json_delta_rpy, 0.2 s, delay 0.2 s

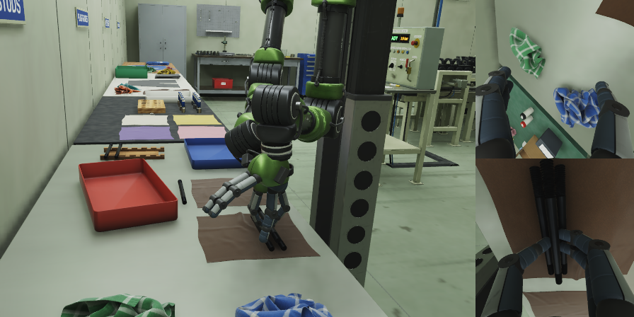R 227 278 853, 0 0 -100, 100 1 0, 8, tips 0 -13 143, 12 12 146, -12 12 146. L 355 511 970, 53 20 -82, -77 -28 -57, 126, tips 0 75 145, 12 -74 147, -12 -74 147. Base. Camera 523 1224 1316, -21 -94 -29, -98 21 4

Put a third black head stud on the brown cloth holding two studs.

{"right": {"position": {"x": -1.0, "y": -0.3, "z": -0.5}, "rotation": {"roll": -0.1, "pitch": 0.0, "yaw": -0.5}, "grip": 0.00, "thumb": {"thumb_x": 0.0, "thumb_y": -8.6, "thumb_z": 4.6}, "index": {"index_x": 0.0, "index_y": 6.2, "index_z": 3.0}, "middle": {"middle_x": 0.0, "middle_y": 7.7, "middle_z": 4.1}}}
